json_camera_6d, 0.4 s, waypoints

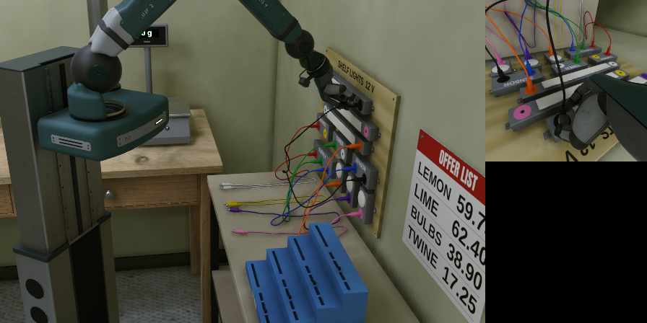R 306 -153 1515, 85 52 -7, -9 29 95, 2, tips 17 33 107, 19 54 109, 7 45 62. Base. Camera 854, 2 -91 -41
{"arm": {"position": [0.306, -0.153, 1.515], "rotation": [-0.513, 0.808, -0.291, -0.090, 0.287, 0.954], "gripper": 0.002, "thumb": [0.017, 0.033, 0.107], "index": [0.019, 0.054, 0.109], "middle": [0.007, 0.045, 0.062]}, "base": [0.000, 0.000, 0.000]}

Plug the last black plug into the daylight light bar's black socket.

{"arm": {"position": [0.311, -0.152, 1.515], "rotation": [-0.513, 0.807, -0.292, -0.091, 0.287, 0.954], "gripper": 0.000, "thumb": [0.017, 0.043, 0.102], "index": [0.022, 0.039, 0.099], "middle": [0.006, 0.045, 0.062]}, "base": [0.000, 0.000, 0.000]}
